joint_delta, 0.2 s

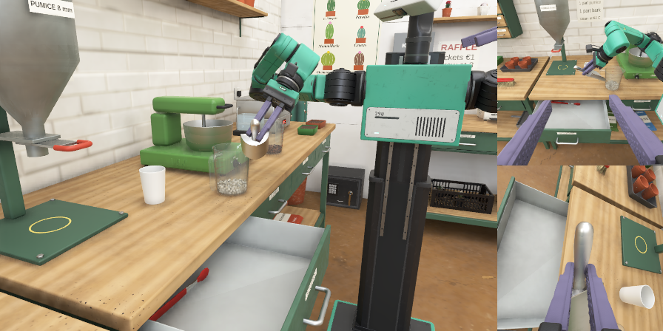R joints 103 101 -76 135 -111 91 21, 392 -346 1090, 59 -34 -74, 1 -91 42, 16. L joints 63 48 -18 98 -57 87 -30, 382 79 1290, 7 -93 -35, -100 -8 3, 80. Torso joints 761. Camera 1154 -49 1246, -89 -37 -28, -38 92 0

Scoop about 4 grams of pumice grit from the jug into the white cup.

R541515503512477560556484 L491502503505500498497500 T503
